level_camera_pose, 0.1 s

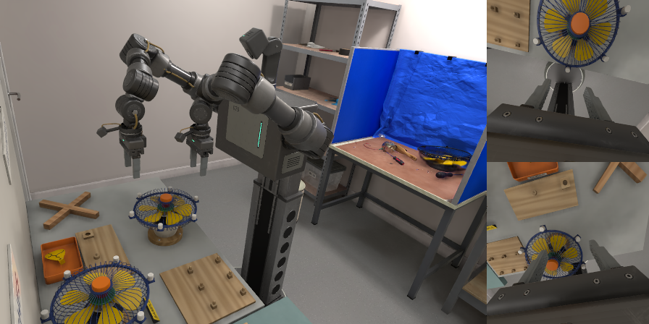R -316 515 967, 0 100 0, -56 0 83, 80. L -103 516 1022, 0 100 0, -56 0 83, 64. Base. Camera 768, 5 42 91, 99 -11 0
R421629492500600500444500583080 L474629505500600500444500583064 B500500500

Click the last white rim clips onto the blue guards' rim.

R421629492500600500444500583083 L474629505500600500444500583080
